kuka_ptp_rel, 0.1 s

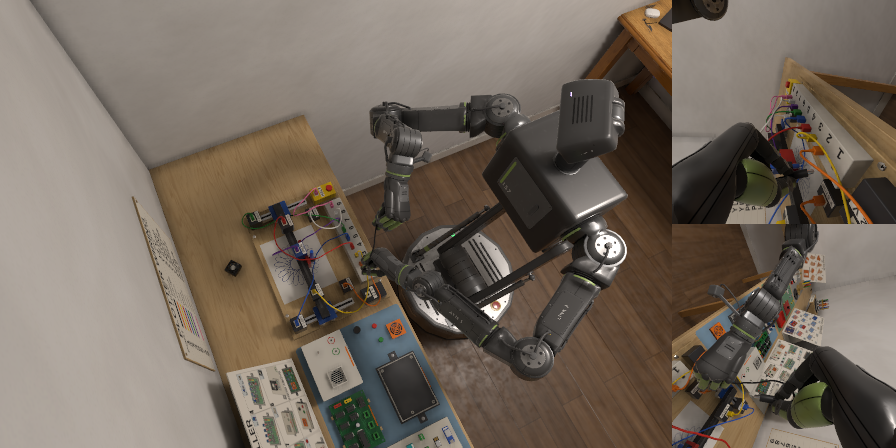R joints 73 31 -37 111 74 -87 -36, 496 -79 338, 59 1 -81, 0 100 1, 0, tips 14 39 125, 17 51 125, 6 44 67, -10 42 59, -22 41 54. L joints 82 30 -100 101 51 -21 -16, 531 -44 113, 64 -20 -74, 14 98 -14, 0, tips 15 -39 124, 17 -50 125, 6 -44 68, -10 -41 60, -21 -40 55. Torso joints 454. Base. Camera 816 264 1424, -19 -33 -92, -90 43 3

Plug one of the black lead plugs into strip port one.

R: PTP_REL {A1 -0.68, A2 0.41, A3 0.03, A4 0.53, A5 -0.14, A6 0.34, A7 -0.09}
R: SET_middle({middle_x 0.0, middle_y 0.0, middle_z 0.9})
L: PTP_REL {A1 -0.47, A2 -0.21, A3 -0.26, A4 -0.61, A5 -0.06, A6 0.90, A7 -0.29}
